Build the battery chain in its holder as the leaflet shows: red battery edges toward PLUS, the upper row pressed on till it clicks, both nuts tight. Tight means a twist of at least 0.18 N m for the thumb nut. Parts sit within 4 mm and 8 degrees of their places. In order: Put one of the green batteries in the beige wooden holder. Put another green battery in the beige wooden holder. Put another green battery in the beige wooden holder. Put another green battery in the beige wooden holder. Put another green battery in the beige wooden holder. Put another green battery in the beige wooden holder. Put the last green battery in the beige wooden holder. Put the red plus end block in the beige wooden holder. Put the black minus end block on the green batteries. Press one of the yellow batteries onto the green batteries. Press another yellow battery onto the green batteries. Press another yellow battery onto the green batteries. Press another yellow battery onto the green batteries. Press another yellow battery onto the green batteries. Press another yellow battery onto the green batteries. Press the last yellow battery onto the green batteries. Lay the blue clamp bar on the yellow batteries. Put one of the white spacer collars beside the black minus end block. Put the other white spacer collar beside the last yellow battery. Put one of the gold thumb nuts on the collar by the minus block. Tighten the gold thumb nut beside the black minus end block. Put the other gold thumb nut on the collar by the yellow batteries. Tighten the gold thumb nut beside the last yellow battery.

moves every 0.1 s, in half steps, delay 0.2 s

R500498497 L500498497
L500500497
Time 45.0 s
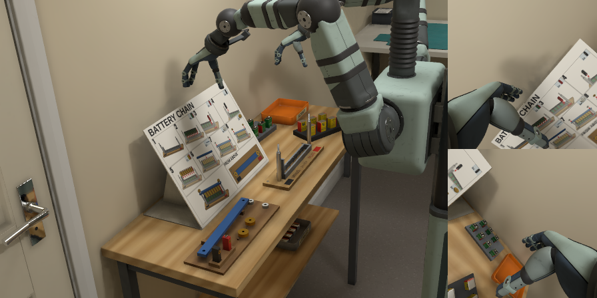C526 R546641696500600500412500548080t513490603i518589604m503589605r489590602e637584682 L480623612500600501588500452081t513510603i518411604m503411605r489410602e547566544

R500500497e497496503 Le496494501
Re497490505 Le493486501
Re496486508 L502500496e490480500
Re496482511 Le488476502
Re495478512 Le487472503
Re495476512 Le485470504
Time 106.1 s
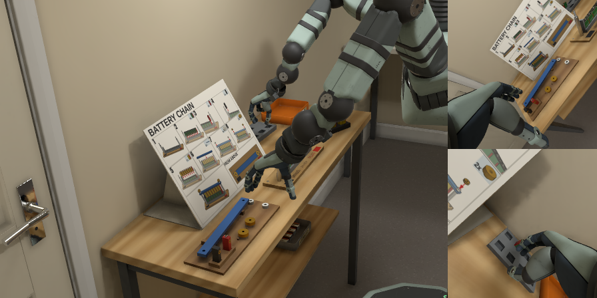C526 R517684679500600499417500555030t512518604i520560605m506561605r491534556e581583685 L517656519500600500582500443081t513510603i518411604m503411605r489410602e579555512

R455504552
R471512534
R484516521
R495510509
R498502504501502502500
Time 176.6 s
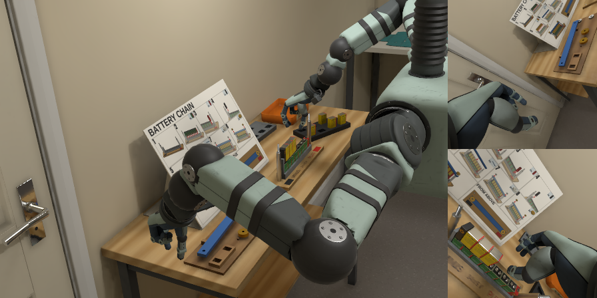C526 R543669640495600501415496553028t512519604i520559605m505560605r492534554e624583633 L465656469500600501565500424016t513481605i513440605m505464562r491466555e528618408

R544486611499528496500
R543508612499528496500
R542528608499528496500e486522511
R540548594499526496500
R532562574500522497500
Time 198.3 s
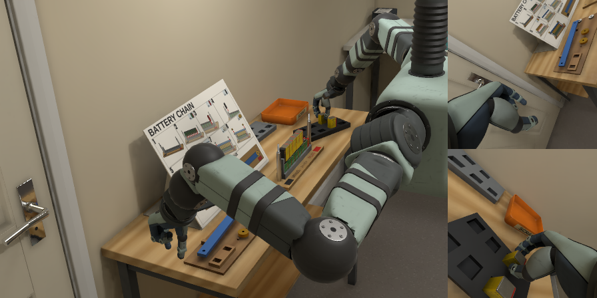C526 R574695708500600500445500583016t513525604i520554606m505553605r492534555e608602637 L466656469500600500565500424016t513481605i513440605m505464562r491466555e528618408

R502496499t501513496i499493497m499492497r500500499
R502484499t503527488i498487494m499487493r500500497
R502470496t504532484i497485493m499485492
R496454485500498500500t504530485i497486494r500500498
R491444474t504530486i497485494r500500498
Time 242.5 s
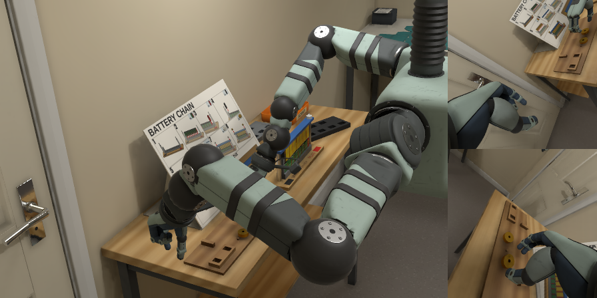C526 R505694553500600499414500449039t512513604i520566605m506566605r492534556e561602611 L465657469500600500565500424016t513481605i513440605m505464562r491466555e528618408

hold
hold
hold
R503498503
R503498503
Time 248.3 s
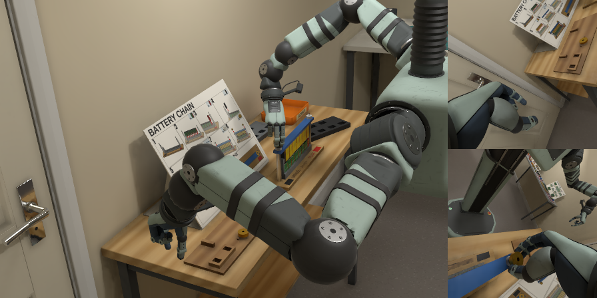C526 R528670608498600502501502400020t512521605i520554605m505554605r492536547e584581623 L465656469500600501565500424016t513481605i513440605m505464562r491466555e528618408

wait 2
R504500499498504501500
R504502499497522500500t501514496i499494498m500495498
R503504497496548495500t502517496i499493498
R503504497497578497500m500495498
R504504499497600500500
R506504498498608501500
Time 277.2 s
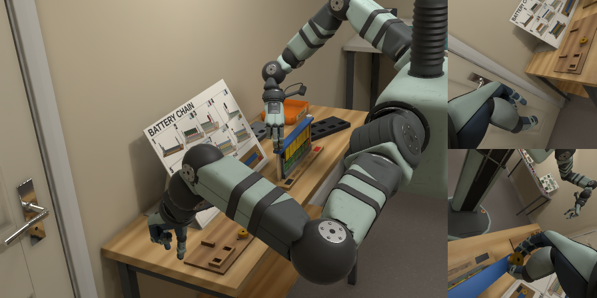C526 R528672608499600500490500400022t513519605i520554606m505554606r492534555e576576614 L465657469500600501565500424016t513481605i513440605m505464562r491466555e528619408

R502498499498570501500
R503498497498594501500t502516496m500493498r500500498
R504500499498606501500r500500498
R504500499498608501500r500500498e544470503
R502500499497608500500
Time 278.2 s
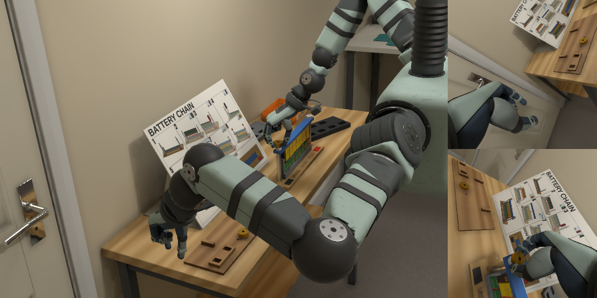C526 R528672608500600499400500507020t512523604i520555605m505557605r492534549e588562611 L466656469500600500565500424016t513481605i513440605m505464562r491466555e528618408

R503498500498582501500e428498419
R503498497500590500500e428512425
R502498499500598500500t502514496i499492498r500501499
R503498500500604500500
R503498500500608500500
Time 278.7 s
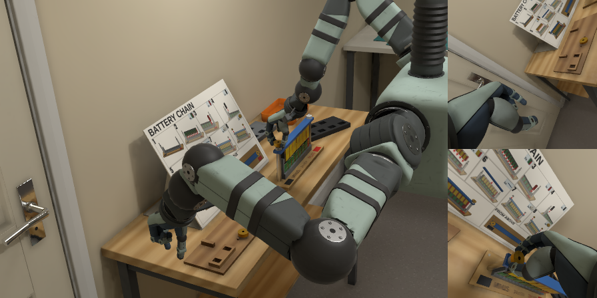C526 R528672608500600499438500579020t514524604i520556605m505557605r492535548e572561594 L465656469500600500565500424016t513481605i513440605m505464562r491466555e528618408

R503498500500610500500
R504498502500610500500
R504500502498608501500
R504500502498608501500
R506500501498608501500
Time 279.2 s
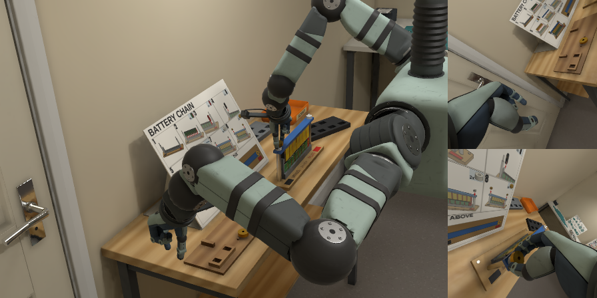C526 R528672608500600500535500594020t514523605i521555605m505556605r492536547e559571583 L465657469500600500565500424016t513481605i513440605m505464562r491466555e528618408

R506500501498604501500e474556503
R506500501497568500500
R504498499499524498500t500516495i498494498r500501500
R504498499500504500500
hold
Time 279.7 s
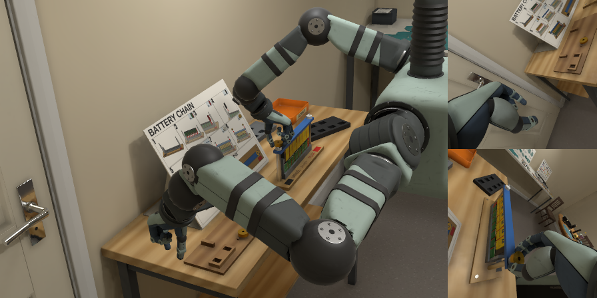C526 R528673609500600500596500528019t514523605i521555605m505556605r492536547e552584584 L465657469500600500565500424016t513481605i513440605m505464562r491466555e528619408

Rt500513496i499494499m500493498
Rt500506498i500498499m500497499
R504498499500498500500t500499500i501500500m500501500
R504498499500496500500i500501500
R503498500500494500500m500501500
R503498500500478500500t499500500i499501500m500501500
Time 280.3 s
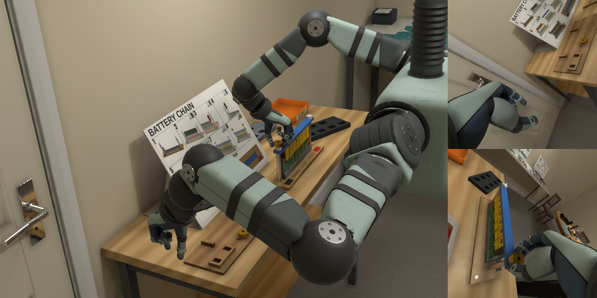C526 R528672608500600500596500527022t514522605i521556605m505556605r492537547e552584584 L465656469500600501565500424016t513481605i513440605m505464562r491466555e528619408

R503498500500456500500t500498500i500502500m500502500
R504498499500426500500t500494500i500506500m500505500r500499502
R504500499500400500500t499494500r500498505
R503498500501388502500t499497500r500498506
R503498500503386500500r500499505
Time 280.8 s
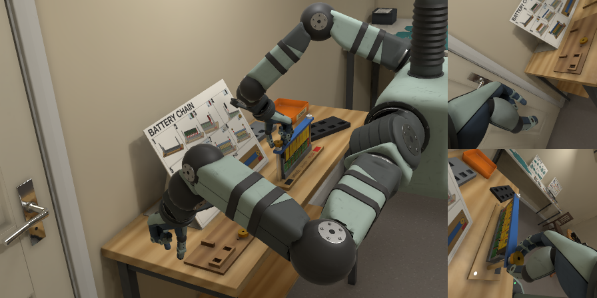C526 R528672608500600500581500559028t514519605i520559605m505560605r492536548e554579582 L465657469500600500565500424016t513481605i513440605m505464562r491466555e528619408

R502498499503386500500r500499503
R500500500500386500500r500500502
R501500502500388500500
R503500500501392502500t500502500i500499500m500499500r500500501
R503500500503400500500t500505500i500496500m500496500e545476546
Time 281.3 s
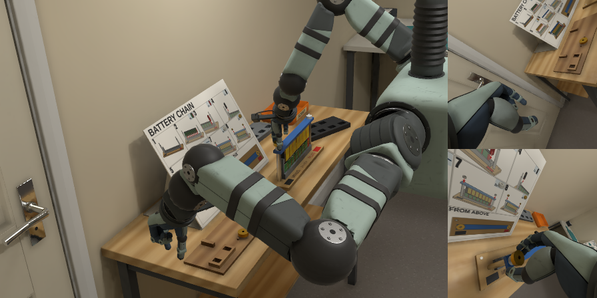C526 R528672608500600500484500599034t513515605i520563605m505562605r492534554e564564582 L465656469500600501565500424016t513481605i513440605m505464562r491466555e528618408

R503498503503412500500t500508500i500492500m500492500e534480526
R501496502501422502500t499506500i500495500m500495500e536490541
R500498500500442500500t499505500i500499500m500501500
R501498502500466500500t500505500
Rt500504499i499497500m500496499
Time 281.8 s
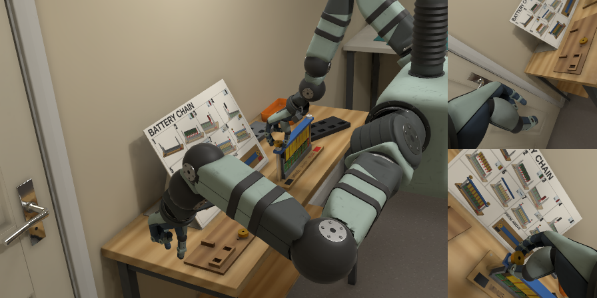C526 R528672608500600500413500549023t513522605i520557606m505558606r492534555e576558593 L465656469500600501565500424016t513481605i513440605m505464562r491466555e528618408

Rt500510497i499494499m500492498r500500498
R501500502498516501500t501515495i499491498m500490497
R501500502498536501500t500512496i499495498m500494498r500500497
R503500500499558498500t500511497e465502454
R503500500499578498500i499497499r500500498e462510456
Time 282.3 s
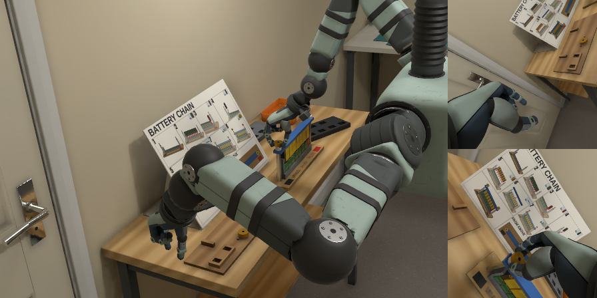C526 R528672608499600500410499543019t513524605i520555605m506557605r492534554e576558594 L465656469500600501565500424016t513481605i513440605m505464562r491466555e528618408

R504498502498588501500m499494498r500500498
R504498502500594503500t502512497i500495499m499493498r500500498
R504498502500596500500t502510497i500496499r500500498
R504498502498598501500r500500498
R507498502498590501500t503510497i499496499r500500498
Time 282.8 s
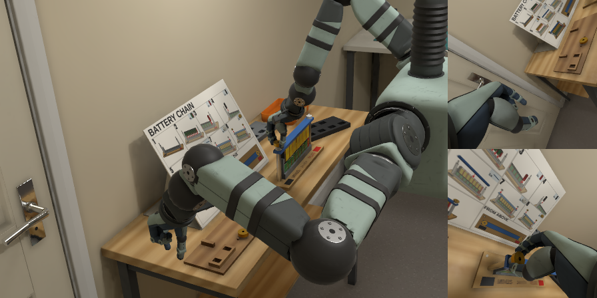C526 R528672608500600499458500591019t512524604i520555605m505557605r492534551e567561581 L465657469500600500565500424016t513481605i513440605m505464562r491466555e528618408

R507500502500578500500r500501498
R507500499500570500500t504512497
R507498499498568501500t505514496i499495499m499491497
R507500499497568500500t506515495m499490496r499501499
R507500499497568500500i498494498
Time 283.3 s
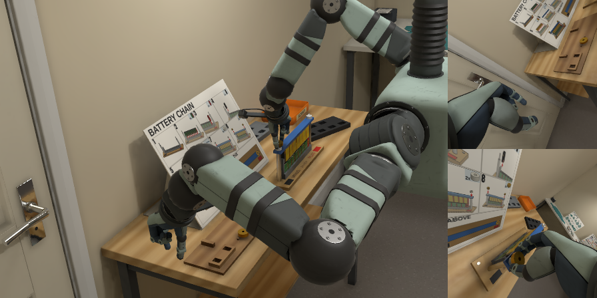C526 R528672608499600501536500593020t511524604i521555605m505558606r492535548e559569577 L465657469500600500565500424016t513481605i513440605m505464562r491466555e528618408

R507498499497550500500
R507498499497524500500t507514496i497493498r500501500
hold
Rt508515496m500494498
hold
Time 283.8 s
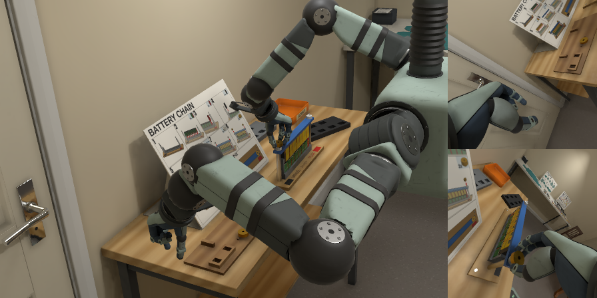C526 R528672608500600500576500565019t511524604i521556605m505555605r491536547e555576580 L465656469500600500565500424016t513481605i513440605m505464562r491466555e528619408

R503500503500514500500
R505500503500538500500
R505500503500538500500
hold
Rt510515495i498491497
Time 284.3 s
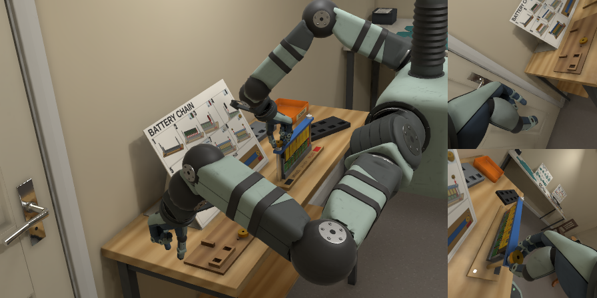C526 R528672608500600500586500552019t511524604i521556605m505555605r491537547e553579581 L465657469500600501565500424016t513481605i513440605m505464562r491466555e528618408

hold
Ri498492498
Rt505507498i499496499m500498499
Rt500501500i500501500m500501500
Rt500500501
Rt501500500i500501500m500501500
Rt502500500i500501500m500501500
Rt502499499i500502500m500502500
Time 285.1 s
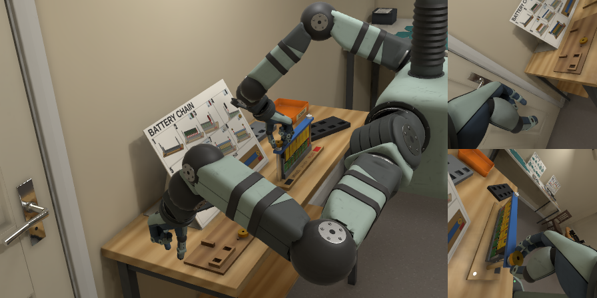C526 R528672608500600500588500548022t508521604i521557605m505556605r491537547e553579581 L465656469500600501565500424016t513481605i513440605m505464562r491466555e528618408

Rt502495500i500505500m500505500r500500501
Rt503491500i500507500m500508500r500499504
Rt504492500i499506500r500498505
Rt502497500r500498506
hold
Rr500499503
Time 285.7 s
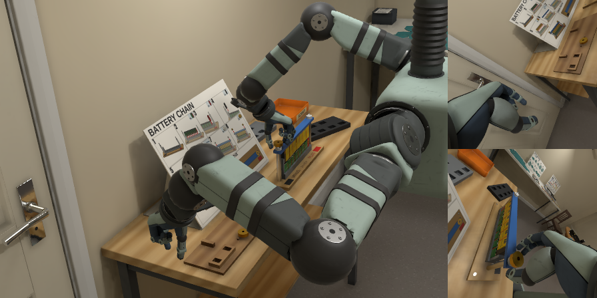C526 R528673608500600500588500548038t512513604i520564605m505564605r491535551e553580581 L465656469500600500565500424016t513481605i513440605m505464562r491466555e528618408

Rt500501500
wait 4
R504498499
hold
R503500500
hold
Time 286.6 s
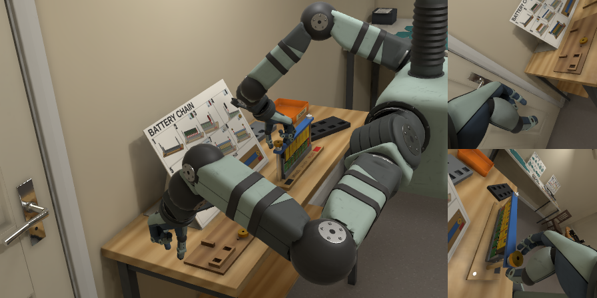C526 R529672608500600500588500548038t512514604i520565605m505565605r491533555e553579581 L465656469500600501565500424016t513481605i513440605m505464562r491466555e528618408

hold
R503496500t500499500i500501500m501501500
R504476499
R502460493500498503500
R489464468500484503500
R479478442500468500500
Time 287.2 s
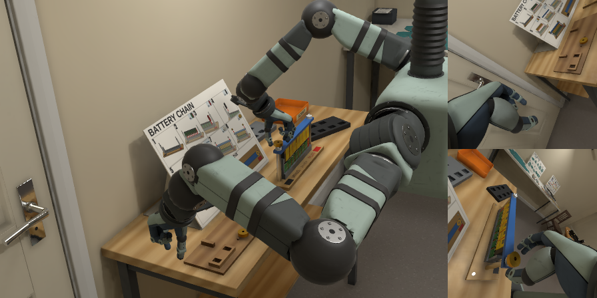C526 R528669608500600500587500549039t512513604i520565605m506565605r491533555e554578581 L465657469500600500565500424016t513481605i513440605m505464562r491466555e528618408

R474490431502454499500
R474496433502444499500e499494457
R477500441500442500500e498500481
R481502448500442500500e498502491
R482506453500442500500e498502494
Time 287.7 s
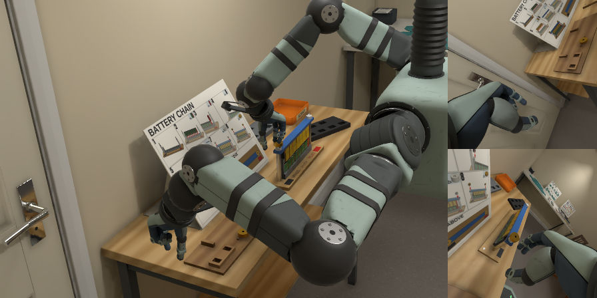C526 R521665590500600500558500582039t512513604i520565605m506566605r491533555e555572569 L465657469500600501565500424016t513481605i513440605m505464562r491466555e528618408

R482508453500442500500e498502494
R482510453500440500500e498502494
R482510456503440500500e498502494
R483512457501442502500e497504497
R484516459500442500500e495508504
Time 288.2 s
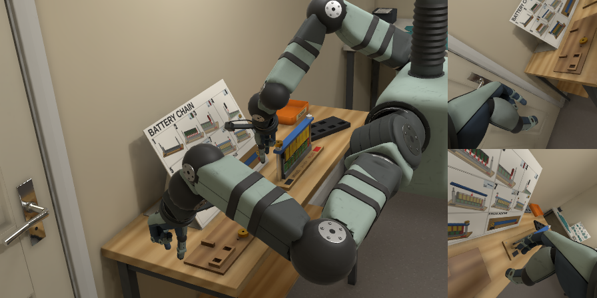C526 R515668577500600500504500600039t512513604i520565605m506566605r491533555e555572568 L465656469500600501565500424016t513481605i513440605m505464562r491466555e528618408

R485518460500442500500e497506503
R487518462500442500500e499502496
R485520460500442500500e495508507
R485524460500442500500e487526529
R485526463500442500500e486532537
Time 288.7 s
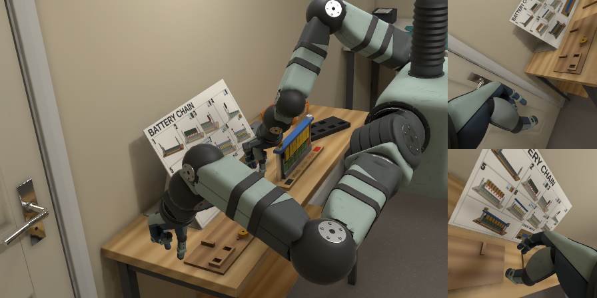C526 R511672567500600500454500589039t512513604i520565605m506566605r491533555e555573568 L465656469500600500565500424016t513481605i513440605m505464562r491466555e528618408

R484528464500442500500e492522525
R484528461501442502500e493516514
R486530457501442502500
R483534454500442500500
R480536454500442500500
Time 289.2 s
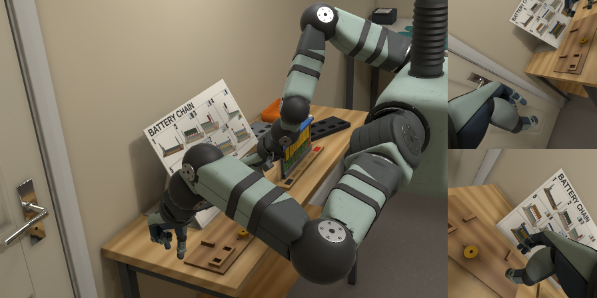C526 R506680555500600500414499551039t512513604i520565605m506566605r491533555e553579575 L465656469500600500565500424016t513481605i513440605m505464562r491466555e528618408

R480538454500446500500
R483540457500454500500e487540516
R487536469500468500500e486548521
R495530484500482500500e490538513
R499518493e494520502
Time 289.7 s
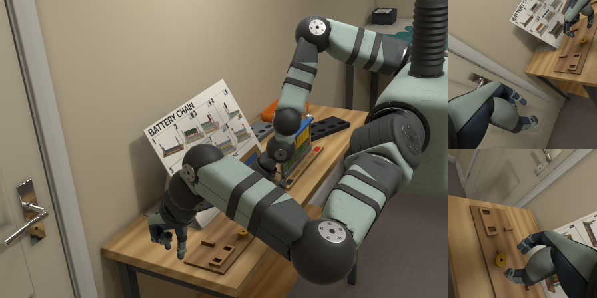C526 R500691542500600500400500502040t512513604i520565605m506566605r491533555e549589579 L465657469500600500565500424016t513481605i513440605m505464562r491466555e528618408

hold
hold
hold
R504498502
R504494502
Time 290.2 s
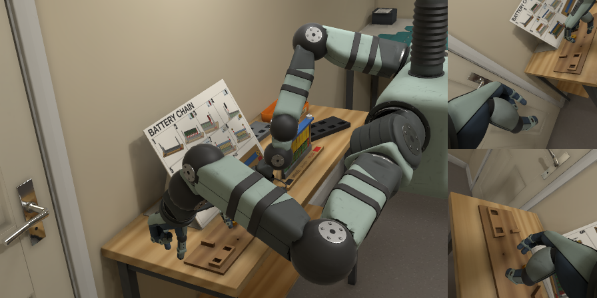C526 R499694541500600500400500499040t512513604i520565605m506566605r491533555e548591580 L465656469500600501565500424016t513481605i513440605m505464562r491466555e528618408

R503476500
R503456500
R503440500
R503434500
R502444499
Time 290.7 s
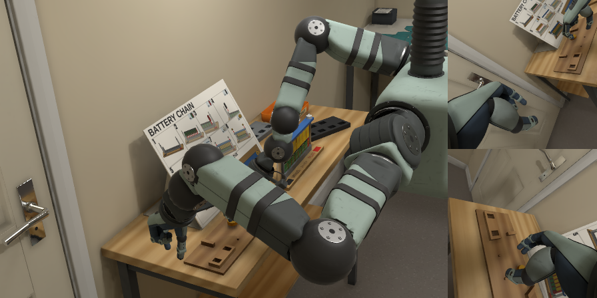C526 R499687541499600500400499499040t512513604i520565605m506566605r491533555e550587580 L465657469500600500565500424016t513481605i513440605m505464562r491466555e528618408

R503458500
R503476500
hold
hold
hold
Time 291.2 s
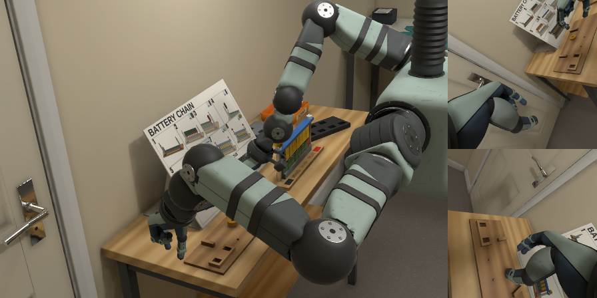C526 R499676541500600500400500499040t512513604i520565605m506566605r491533555e554578581 L465656469500600501565500424016t513481605i513440605m505464562r491466555e528618408

R502484506
R500476513500498500500
R495496522500484500500
R491524530500466500500
R492534528500454500500
R495530522500448500500e505536553
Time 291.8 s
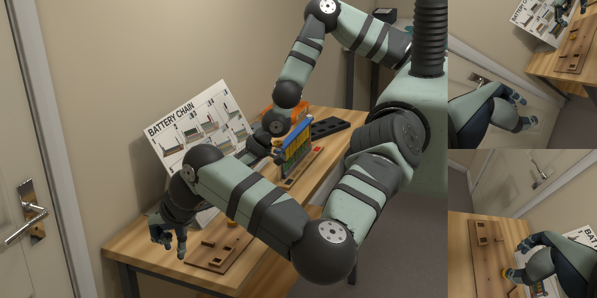C526 R498675544500600500401500490040t512513604i520565605m506566605r491533555e556578587 L466656469500600501565501424016t513481605i513440605m505464562r491466555e528618408

R496524517500444500500
R499522514500442500500
R499522514500444500500
R497522515500444500500
R497522515502444499500
